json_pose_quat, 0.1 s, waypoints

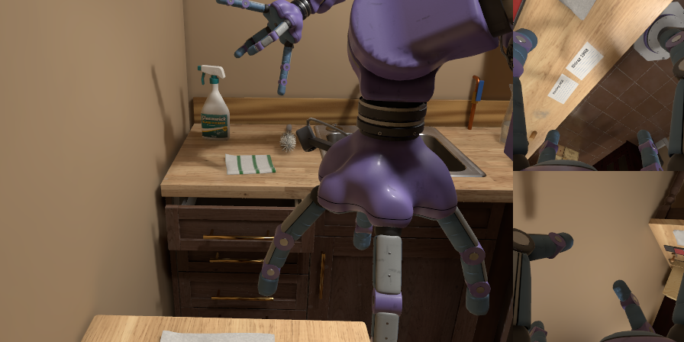R 705 -411 1282, 67 52 -52, -49 85 21, 84, tips 0 -58 179, 146 0 158, 0 45 179, -146 0 158. L 444 406 1148, 0 0 -100, 0 -100 0, 195, tips 0 110 179, 110 0 179, 0 -110 179, -110 0 179. Camera 510 821 1456, 13 -91 -39, -99 -14 0
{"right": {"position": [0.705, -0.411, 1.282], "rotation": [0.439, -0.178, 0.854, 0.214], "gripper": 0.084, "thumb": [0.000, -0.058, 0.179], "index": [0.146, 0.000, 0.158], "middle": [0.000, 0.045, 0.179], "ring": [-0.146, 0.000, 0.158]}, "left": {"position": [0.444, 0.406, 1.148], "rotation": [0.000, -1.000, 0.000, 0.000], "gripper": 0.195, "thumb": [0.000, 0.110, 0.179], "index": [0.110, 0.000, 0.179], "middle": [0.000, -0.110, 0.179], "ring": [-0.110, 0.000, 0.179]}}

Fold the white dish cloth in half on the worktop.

{"right": {"position": [0.710, -0.431, 1.245], "rotation": [0.515, -0.170, 0.820, 0.183], "gripper": 0.059, "thumb": [0.000, -0.042, 0.179], "middle": [0.000, 0.036, 0.179]}, "left": {"position": [0.444, 0.406, 1.149]}}
